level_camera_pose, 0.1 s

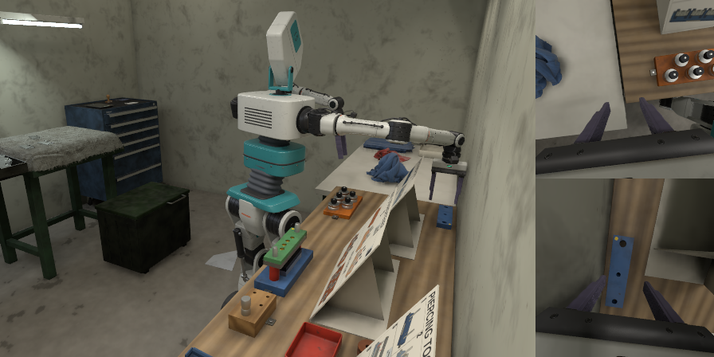R 758 599 1505, 0 100 0, -90 0 43, 86. L 391 514 1870, 19 98 -9, -43 0 -90, 68. Base. Camera 687, 1 33 94, 100 -2 0
R689650626500600500410500543086 L598629718519598491457500410068 B500500500

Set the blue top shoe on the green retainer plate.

R690654626500600500410500543090
